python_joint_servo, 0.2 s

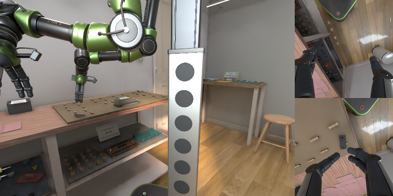R joints -38 4 84 -37 -78 -84, 467 10 112, 10 17 -98, -65 75 6, 19, tips 0 -18 145, 12 17 146, -12 18 147. L joints 22 -12 116 -42 -110 -89, 320 392 213, 0 0 -100, -58 82 0, 126, tips 0 75 145, 12 -74 147, -12 -74 147. Torso joints 839. Base. Camera -172 646 295, 33 -92 -22, -94 -34 -3
right.servo_j([-0.660, 0.062, 1.464, -0.642, -1.358, -1.464])
right.gripper.move(0.019)
right.move_thumb(0.000, -0.018, 0.145)
right.move_index(0.012, 0.017, 0.146)
right.move_middle(-0.012, 0.018, 0.147)
left.servo_j([0.382, -0.203, 2.031, -0.728, -1.916, -1.560])
left.gripper.move(0.126)
left.move_thumb(0.000, 0.075, 0.145)
left.move_index(0.012, -0.074, 0.147)
left.move_middle(-0.012, -0.074, 0.147)
torso.move(0.839)
base.move(0.000, 0.000, 0.000)

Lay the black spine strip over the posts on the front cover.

right.servo_j([-0.661, 0.068, 1.423, -0.646, -1.332, -1.442])
right.move_thumb(0.000, -0.018, 0.146)
right.move_index(0.012, 0.017, 0.147)
right.move_middle(-0.012, 0.018, 0.146)
